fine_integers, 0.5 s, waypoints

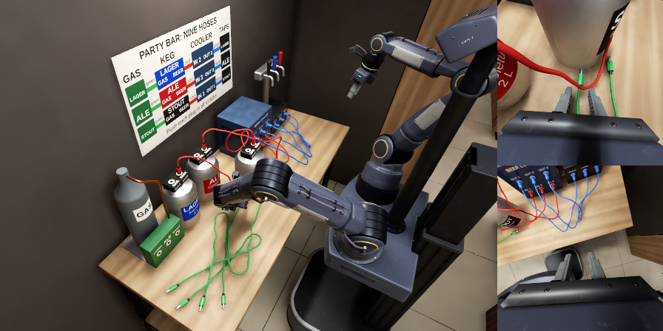R 276 -332 1163, 25 -5 -97, -21 -98 0, 31. L 528 140 820, 7 -61 -79, -99 -12 0, 31. Base. Camera 106 814 1759, 36 -64 -68, -86 -50 1
27615,-33211,116256,30718,-3193,3971,3076,52844,14033,81968,19568,-17414,6765,3124,0,0,0

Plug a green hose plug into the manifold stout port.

27607,-33205,116265,30716,-3193,3972,3076,52908,13627,79893,19572,-17418,6778,3124,-1,4,-1
